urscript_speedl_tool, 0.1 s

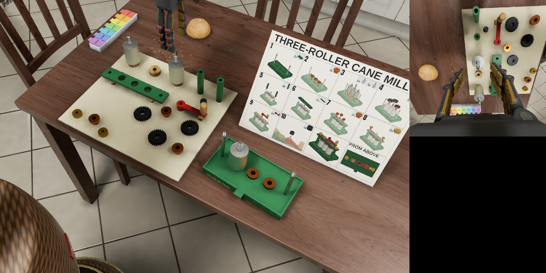R -79 700 849, 0 100 0, -48 0 -88, 66. Camera 898, 1 82 57, 100 -1 0

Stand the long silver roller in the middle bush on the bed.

speedl(in_tool([0.006, 0.005, 0.105, 0.00, 0.00, 0.00]), a=5)
rq_move(127)
